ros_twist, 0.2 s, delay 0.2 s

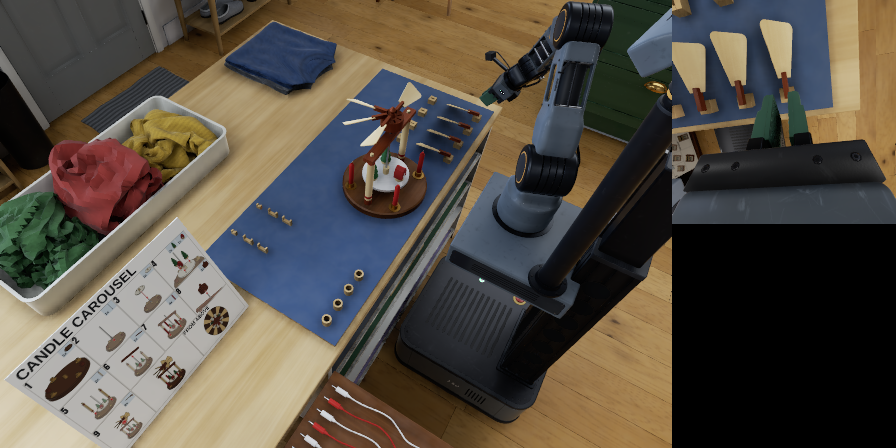R 315 -375 107, 53 0 -85, 0 -100 0, 13. Base. Camera 66 910 1083, 32 -50 -81, -84 -54 0

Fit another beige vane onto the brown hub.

twist: {linear: {x: 0.035, y: -0.001, z: -0.054}, angular: {x: 0.00, y: 0.00, z: 0.00}}
gripper: {position: 0.020}
cmd_vel: {linear: {x: 0.000, y: 0.000}, angular: {z: 0.00}}
